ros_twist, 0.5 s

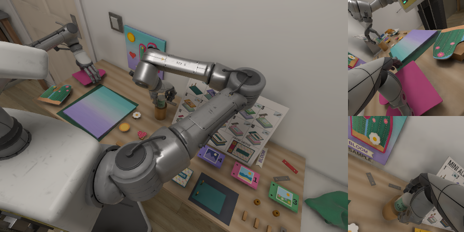R 531 -175 968, 0 0 -100, 85 -52 0, 55, tips 13 15 134, 25 87 135, 6 87 135, -11 87 131. L 671 315 873, -2 -4 -100, 48 88 -4, 104, tips 6 34 118, 25 -135 119, 7 -136 119, -11 -137 115. Base. Camera -44 -307 1562, 64 7 -76, 23 -97 10

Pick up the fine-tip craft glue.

right_twist: {linear: {x: 0.000, y: 0.000, z: 0.000}, angular: {x: 0.00, y: 0.00, z: 0.00}}
right_gripper: {position: 0.047}
right_thumb: {thumb_x: 0.002, thumb_y: 0.009, thumb_z: 0.000}
right_index: {index_x: 0.000, index_y: -0.009, index_z: 0.000}
right_middle: {middle_x: 0.000, middle_y: -0.010, middle_z: 0.000}
right_ring: {ring_x: 0.000, ring_y: -0.011, ring_z: 0.000}
left_twist: {linear: {x: 0.000, y: 0.000, z: -0.001}, angular: {x: 0.00, y: 0.00, z: 0.00}}
left_gripper: {position: 0.104}
left_thumb: {thumb_x: 0.000, thumb_y: 0.000, thumb_z: 0.000}
left_index: {index_x: 0.000, index_y: 0.009, index_z: 0.008}
left_middle: {middle_x: 0.000, middle_y: 0.011, middle_z: 0.009}
left_ring: {ring_x: 0.000, ring_y: 0.010, ring_z: 0.009}
cmd_vel: {linear: {x: 0.000, y: 0.000}, angular: {z: 0.000}}
